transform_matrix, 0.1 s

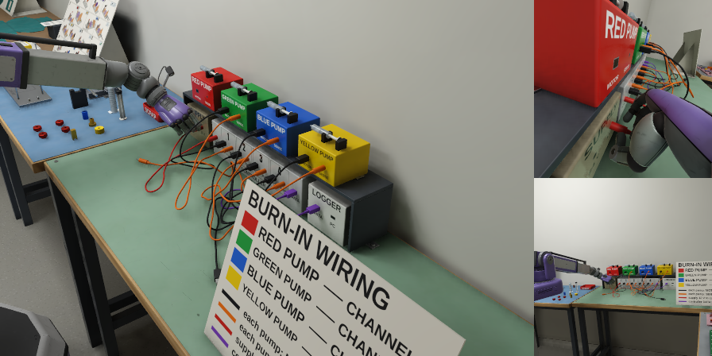R 782 189 855, 49 13 -86, 42 -90 11, 5, tips 17 30 104, 18 66 105, 6 36 86, -8 32 77, -18 32 70. Base. Camera 730 -1240 1530, 15 85 -51, 98 -18 -1
matrix: 0.760 0.425 0.492 0.782 0.421 -0.898 0.125 0.189 0.495 0.112 -0.861 0.855; gripper: 0.005; thumb: 0.017 0.030 0.104; index: 0.018 0.066 0.105; middle: 0.006 0.036 0.086; ring: -0.008 0.032 0.077; little: -0.018 0.032 0.070
base: 0.000 0.000 0.000

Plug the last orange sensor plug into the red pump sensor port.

matrix: 0.735 0.493 0.465 0.761 0.478 -0.864 0.160 0.180 0.481 0.105 -0.871 0.877; thumb: 0.017 0.029 0.104; middle: 0.006 0.036 0.087; ring: -0.008 0.031 0.077; little: -0.018 0.033 0.070
